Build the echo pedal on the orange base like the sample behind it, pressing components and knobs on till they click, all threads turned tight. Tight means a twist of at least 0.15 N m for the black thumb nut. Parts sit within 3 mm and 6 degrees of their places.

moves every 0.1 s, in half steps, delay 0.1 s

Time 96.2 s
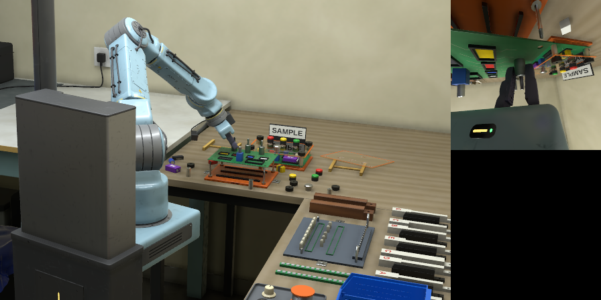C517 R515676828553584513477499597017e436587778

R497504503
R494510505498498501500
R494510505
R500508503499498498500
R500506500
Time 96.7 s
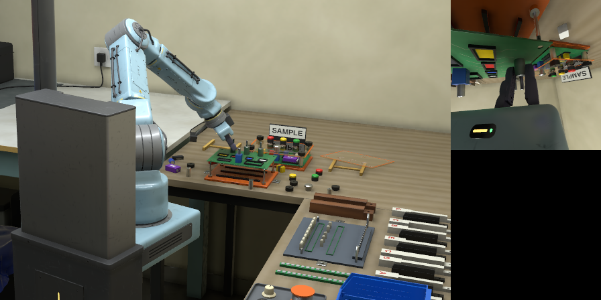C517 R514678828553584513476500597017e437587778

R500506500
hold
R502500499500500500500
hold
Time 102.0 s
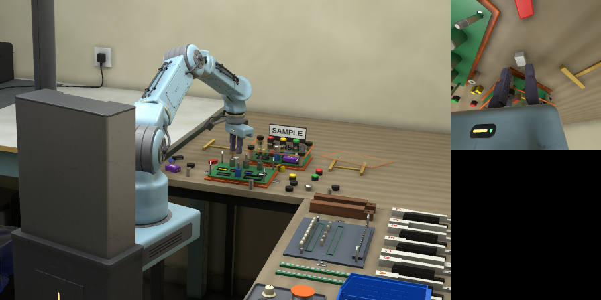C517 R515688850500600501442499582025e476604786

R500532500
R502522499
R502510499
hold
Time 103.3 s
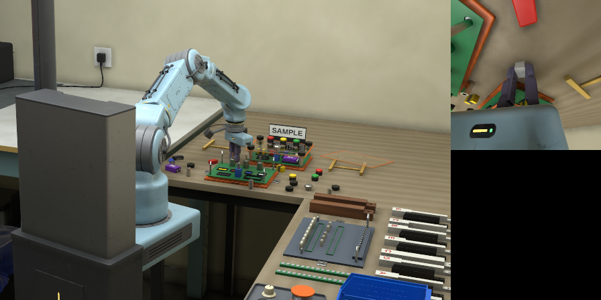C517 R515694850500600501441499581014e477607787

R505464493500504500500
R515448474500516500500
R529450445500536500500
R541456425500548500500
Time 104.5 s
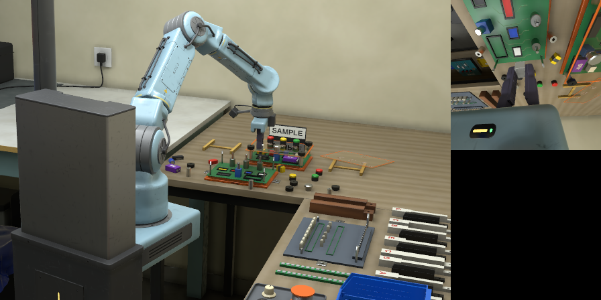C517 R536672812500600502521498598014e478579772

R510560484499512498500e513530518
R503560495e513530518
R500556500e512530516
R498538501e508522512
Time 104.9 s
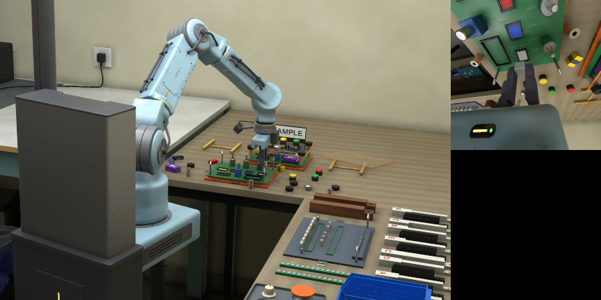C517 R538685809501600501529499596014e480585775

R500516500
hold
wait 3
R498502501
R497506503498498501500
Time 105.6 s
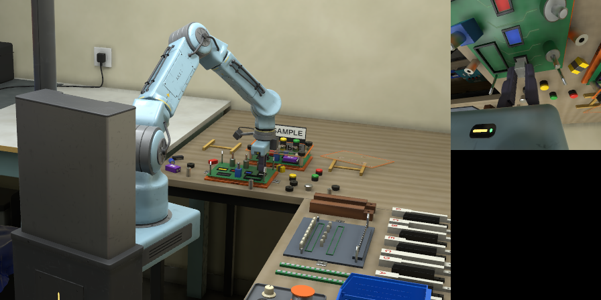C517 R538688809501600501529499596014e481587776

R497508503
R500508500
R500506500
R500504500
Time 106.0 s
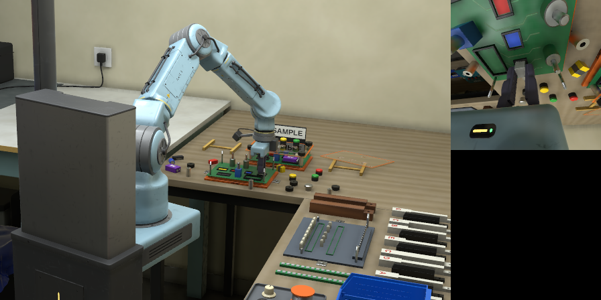C517 R537690809500600500528500596014e481588777

hold
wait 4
R500510500
R500518500
R500526500
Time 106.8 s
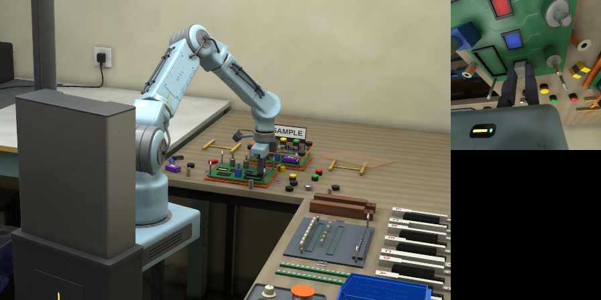C517 R537690809500600500528500596014e482589777

R500534500
hold
hold
R499522498
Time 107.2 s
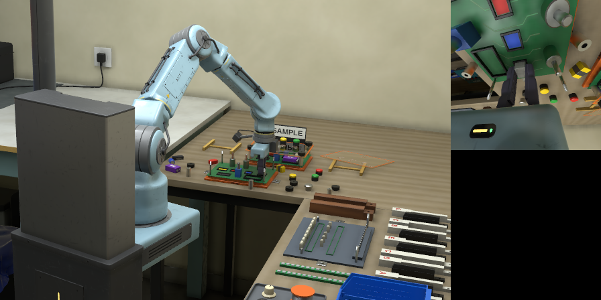C517 R538690809500600500528500596014e482589777

R499512498
R499502498
R500494500
R500492500
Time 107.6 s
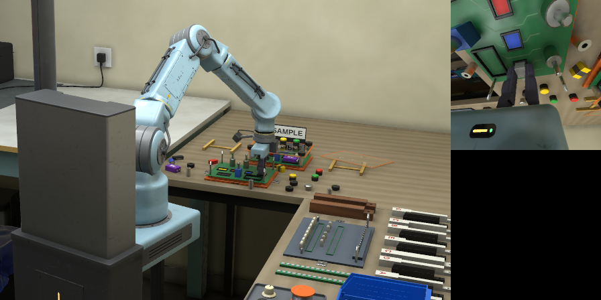C517 R537690809500600500528499596014e482589777

hold
hold
hold
hold
R500502500
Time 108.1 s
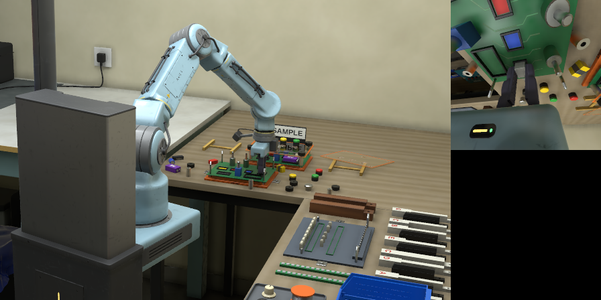C517 R537689809500600500528500596014e481588777

R500506500
hold
hold
hold
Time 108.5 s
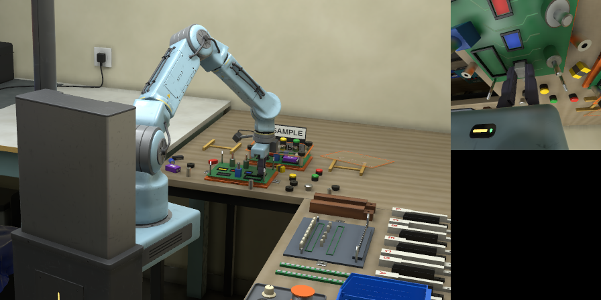C517 R538690809500600500528500596014e482589777

R500500500500500500520
hold
hold
hold
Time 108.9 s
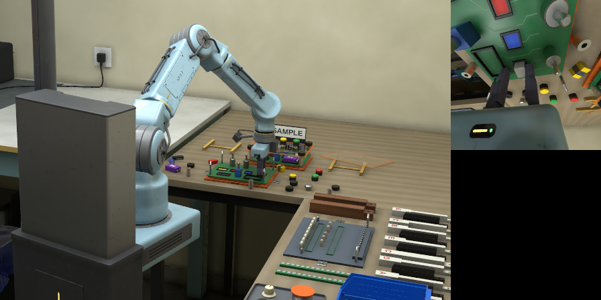C517 R538690809500600500528499596034e482589777

hold
R500500503
R501496504
R503472503
R505448506500496500500
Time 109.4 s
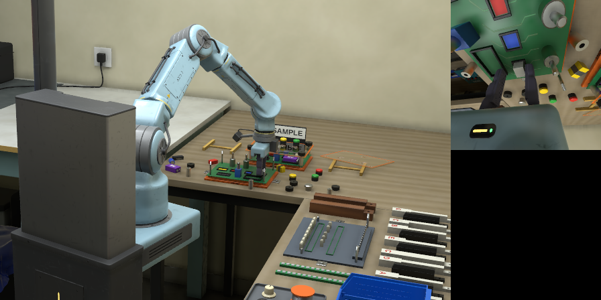C517 R538689810500600500528500596035e482589777

R514442525500470500500
R528452547500440500500
R539472564500420500500
R543490571500410500500
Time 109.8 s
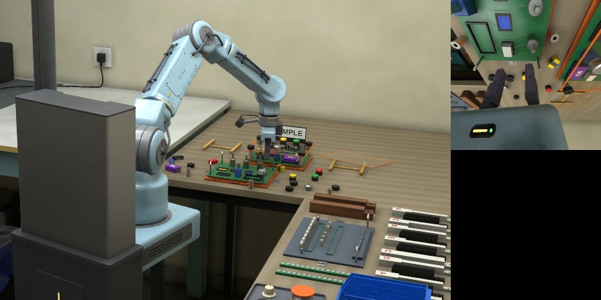C517 R542678817500600501498499600035e484585774

R543510571500412500500
R538526562500424500500
R523540538500452500500
R507546515503482500500
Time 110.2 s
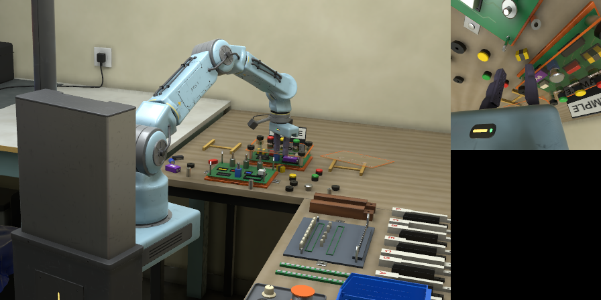C517 R551681830500600500442500581035e497597775

R500530503
R498510501500500500500
hold
hold
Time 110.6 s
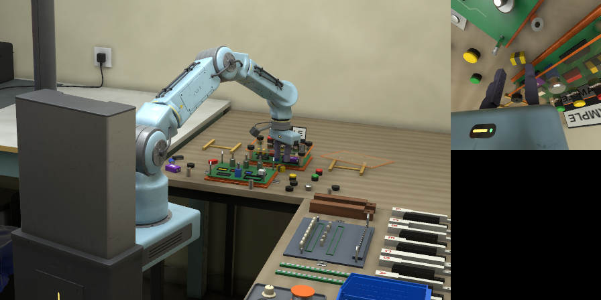C517 R551686831500600501439500579035e499602776

hold
R500516500
R498532501500498500500
R498538501
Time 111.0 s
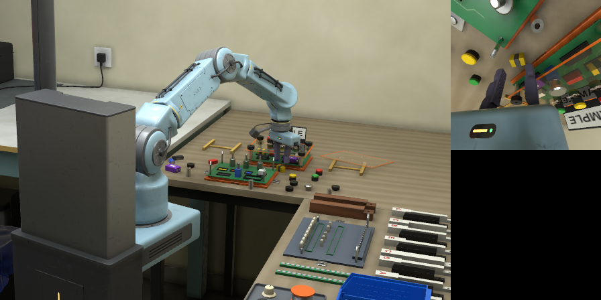C517 R551688831500600501439500579035e499603777

R498530501
R500520497
R502510496
hold
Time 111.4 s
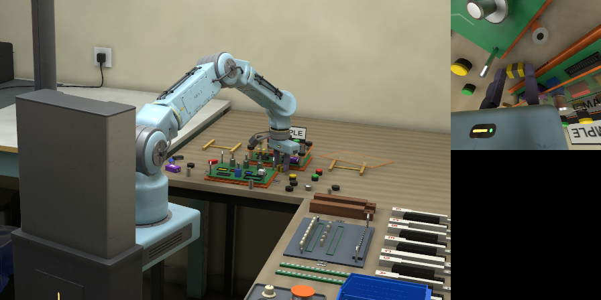C517 R551694831500600501438500578035e500607778

hold
hold
R500500500500500500465
Re495502504
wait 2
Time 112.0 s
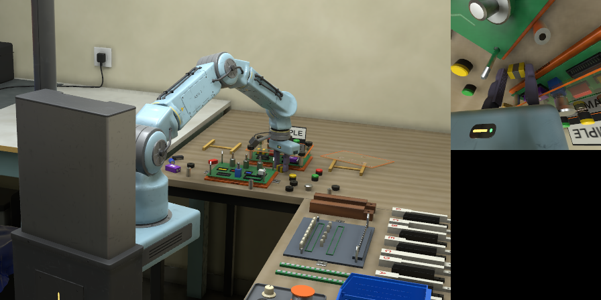C517 R551694831500600501438500579027e500607778

hold
hold
R500486500
R500460500
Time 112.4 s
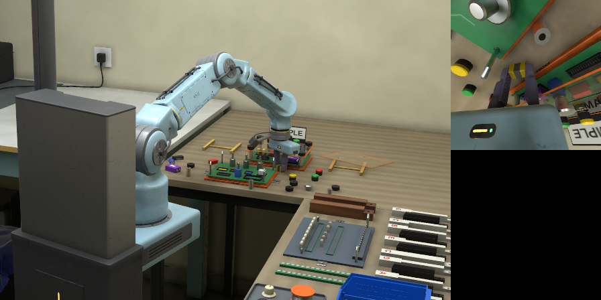C517 R551694831500600501438500578024e500607778

R492440497500498500500
R477430491500492500500
R452438484500482500500
R427460476500472500500
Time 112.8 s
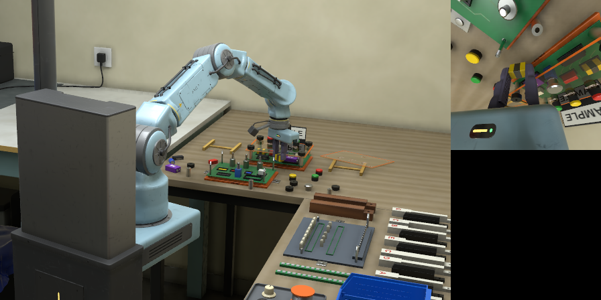C517 R549683830500600501436499577024e497598776

R410478472500466500500
R406486471498466501500
R404486469498466501500
R406486471500466500500
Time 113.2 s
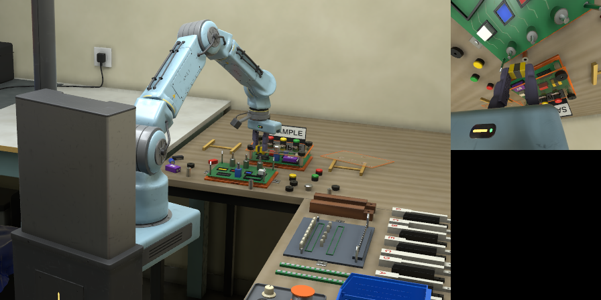C517 R531676825500600501420499560024e486582771

R407492472500466500500
R413502473500468500500
R431522478498474501500
R453544485498482501500
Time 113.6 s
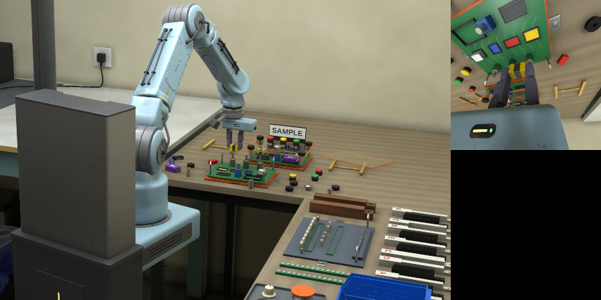C517 R510675819500600501407500538024e476571765

R475558493500490500500e491522523
R490556498e497528524
R497538500e504522517
R501518502
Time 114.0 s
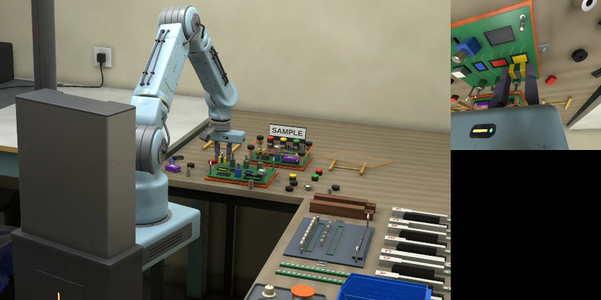C517 R503686817500600501404500529024e474575769

hold
hold
R502498499
hold
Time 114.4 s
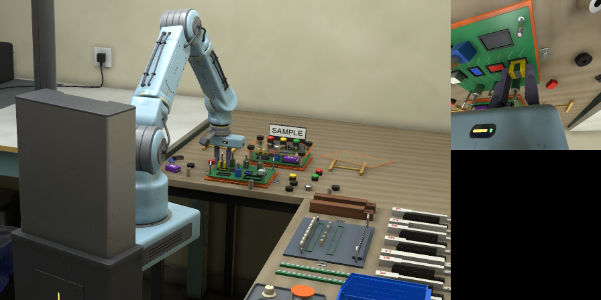C517 R503688817500600501404499529024e475576770

hold
hold
R500502500497500500500
R500506500
R500508500
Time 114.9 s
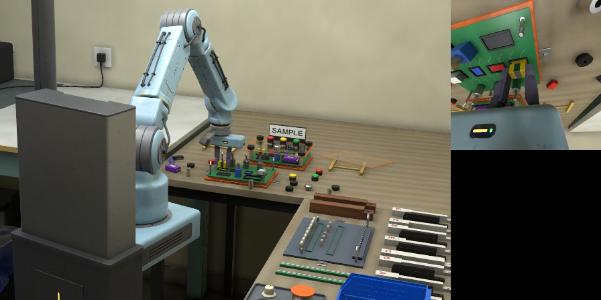C517 R504688817500600500404500529024e475576770

R500508500
R500506500
R500504500
hold
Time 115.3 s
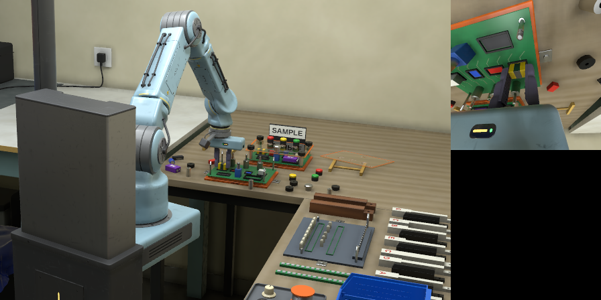C517 R504690817500600500404500529024e475577771

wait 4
R500510500
R500518500
R500528500
R500534500
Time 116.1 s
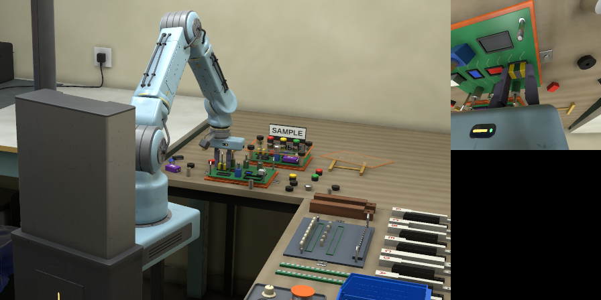C517 R504690817501600500404500530024e475577771

R499534498
hold
R499524498
R499514498
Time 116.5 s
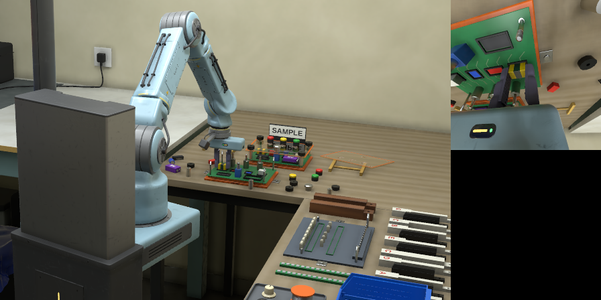C517 R504690817501600501405501530024e475578772

R499504498
R499496498
R499494498
hold
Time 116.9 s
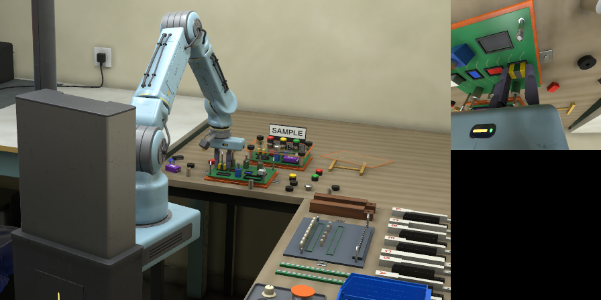C517 R504690817500600500404500530024e475577771

R502496499
hold
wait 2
R499500498
R499502498
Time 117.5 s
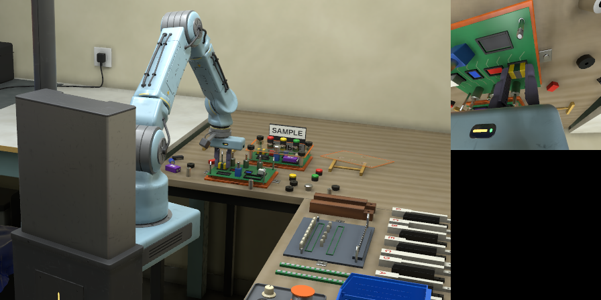C517 R504690817500600500404499529024e475577771

hold
hold
hold
R502500499498500501510
hold
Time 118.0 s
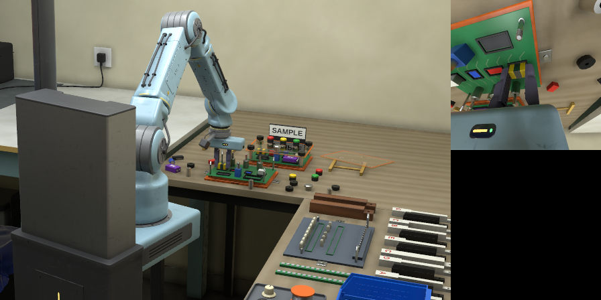C517 R503690817500600500404500530024e475577771

hold
hold
R497500500
R494500502
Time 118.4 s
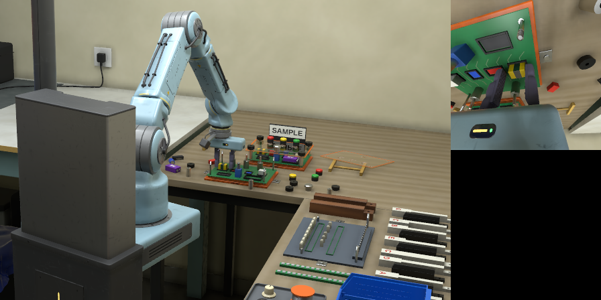C517 R504690817499600500404499530035e475577771

R491486502500498500500
R490462501500492500500
R469458498502470499500
R432478498502436499500
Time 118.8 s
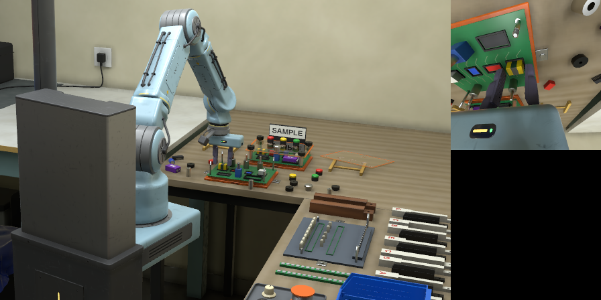C517 R502686817499600500404499527035e474575769

R404494499500414500500
R397498500500406500500
R401498499500406500500
R401498499500406500500
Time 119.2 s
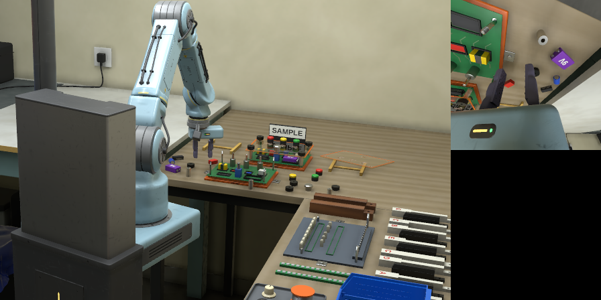C517 R484683817500600500405500470035e469570766

R418504500501422502500
R446518499501450502500
R476522500500476500500
R490514501
